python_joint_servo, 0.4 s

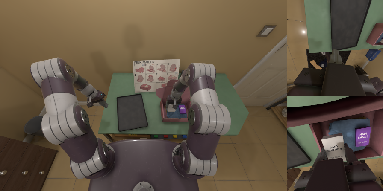R joints 5 35 34 88 2 23 -7, 447 -216 851, -1 2 -100, 0 -100 -2, 56. L joints 24 30 25 95 26 47 -46, 403 267 934, -8 -38 -92, 0 -92 38, 0. Torso joints 734. Base. Head 0 54. Camera 16 1 1600, 58 0 -81, 0 -100 0
right.servo_j([0.082, 0.610, 0.596, 1.538, 0.043, 0.408, -0.120])
right.gripper.move(0.056)
left.servo_j([0.425, 0.519, 0.437, 1.663, 0.447, 0.815, -0.795])
left.gripper.move(0.000)
torso.move(0.734)
base.move(0.000, 0.000, 0.000)
head.move(0.000, 0.950)

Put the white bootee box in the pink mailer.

right.servo_j([0.131, 0.631, 0.596, 1.521, 0.019, 0.401, -0.147])
right.gripper.move(0.051)
left.servo_j([0.424, 0.519, 0.436, 1.663, 0.446, 0.814, -0.794])
